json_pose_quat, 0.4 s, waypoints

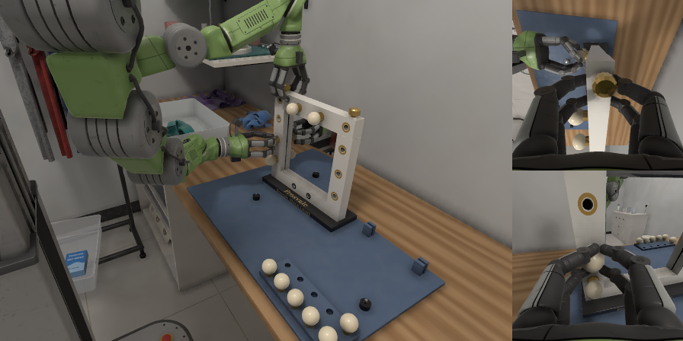R 576 134 957, 99 -13 -7, -13 -99 0, 0, tips 21 -4 144, 18 10 147, -18 9 146, -18 -17 148. L 625 119 1108, 5 0 -100, 100 5 5, 26, tips 19 23 144, 18 -20 143, -18 -19 143, -18 23 144. Base. Camera 40 -646 1391, 46 74 -50, 86 -52 2
{"right": {"position": [0.576, 0.134, 0.957], "rotation": [0.044, 0.731, -0.047, 0.680], "gripper": 0.000, "thumb": [0.021, -0.004, 0.144], "index": [0.018, 0.010, 0.147], "middle": [-0.018, 0.009, 0.146], "ring": [-0.018, -0.017, 0.148]}, "left": {"position": [0.625, 0.119, 1.108], "rotation": [0.018, 0.688, 0.725, 0.015], "gripper": 0.026, "thumb": [0.019, 0.023, 0.144], "index": [0.018, -0.020, 0.143], "middle": [-0.018, -0.019, 0.143], "ring": [-0.018, 0.023, 0.144]}, "base": [0.000, 0.000, 0.000]}

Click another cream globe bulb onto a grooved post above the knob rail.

{"right": {"position": [0.591, 0.135, 0.957], "rotation": [0.042, 0.730, -0.046, 0.681], "gripper": 0.002, "thumb": [0.018, -0.010, 0.147], "index": [0.018, 0.008, 0.146], "ring": [-0.018, -0.008, 0.146]}, "left": {"position": [0.626, 0.119, 1.093], "rotation": [0.008, 0.687, 0.727, 0.008], "gripper": 0.012, "thumb": [0.019, -0.017, 0.122], "index": [0.018, 0.028, 0.110], "middle": [-0.018, 0.027, 0.110], "ring": [-0.018, -0.028, 0.109]}}
